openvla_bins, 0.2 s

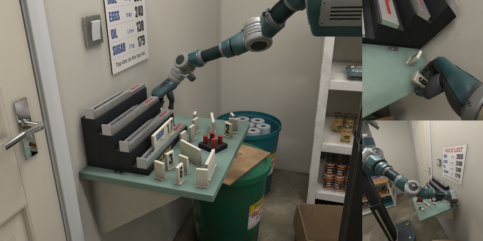R -78 -33 1470, -3 90 43, -91 16 -39, 28, tips 15 17 124, 15 76 126, 7 43 74, -10 40 66, -22 39 59. Base. Camera 1331, -4 -93 -37

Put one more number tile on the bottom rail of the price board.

128 128 128 128 128 128 71 128 128 128 128 128 128 128 128 128 128 128 128 128 128 128 128 128 128
